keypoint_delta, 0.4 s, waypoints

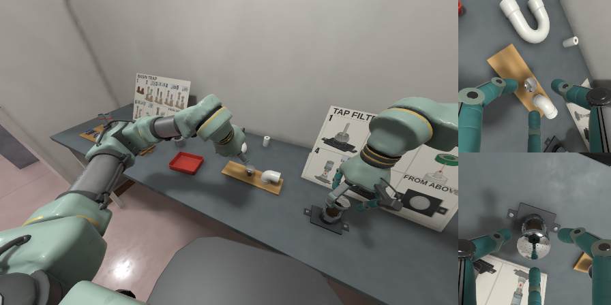R 320 378 246, 0 100 0, -79 0 61, 69, tips 0 -43 147, 37 21 146, -37 21 146. L 29 334 408, 30 79 54, 39 -61 69, 51, tips 0 33 147, 29 -17 146, -29 -17 146. Base. Head 15 40. Camera 502, 0 65 76, 100 0 0

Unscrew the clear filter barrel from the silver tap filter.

R500537501515499515486500486t500500500i501500500m499500500 L500500500501497503498502497t500500500i500500500m499501500 B500500500
